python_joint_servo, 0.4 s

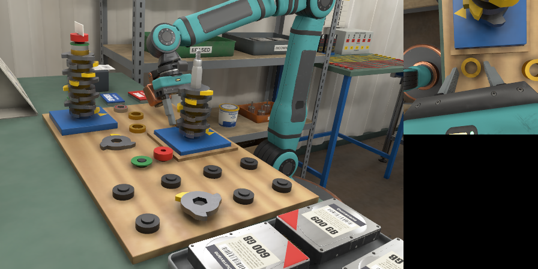R joints -8 -9 118 27 78 69, 509 161 892, -17 42 -89, 93 37 0, 58. Camera 833 1107 1255, -35 -86 -38, -93 35 8
arm.servo_j([-0.137, -0.151, 2.064, 0.468, 1.369, 1.204])
arm.gripper.move(0.058)

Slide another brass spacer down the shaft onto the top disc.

arm.servo_j([-0.137, -0.152, 2.056, 0.467, 1.376, 1.208])
arm.gripper.move(0.030)
